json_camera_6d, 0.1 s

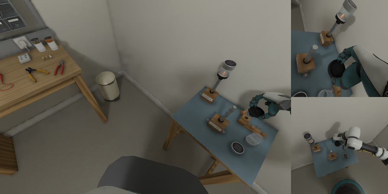R 499 62 529, 2 61 79, 6 -79 61, 49, tips 15 15 125, 23 79 125, 6 78 125, -10 43 56, -22 41 51. Base. Camera 1411, -2 -61 -79
{"arm": {"position": [0.499, 0.062, 0.529], "rotation": [-0.998, -0.031, 0.051, 0.056, -0.789, 0.612], "gripper": 0.049, "thumb": [0.015, 0.015, 0.125], "index": [0.023, 0.079, 0.125], "middle": [0.006, 0.078, 0.125], "ring": [-0.010, 0.043, 0.056], "little": [-0.022, 0.041, 0.051]}, "base": [0.000, 0.000, 0.000]}

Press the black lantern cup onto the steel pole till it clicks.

{"arm": {"position": [0.453, 0.033, 0.511], "rotation": [-1.000, 0.009, 0.018, 0.004, -0.789, 0.614], "gripper": 0.034, "thumb": [0.019, 0.060, 0.109], "index": [0.021, 0.055, 0.120], "middle": [0.006, 0.055, 0.118], "ring": [-0.010, 0.043, 0.056], "little": [-0.021, 0.041, 0.051]}, "base": [0.000, 0.000, 0.001]}
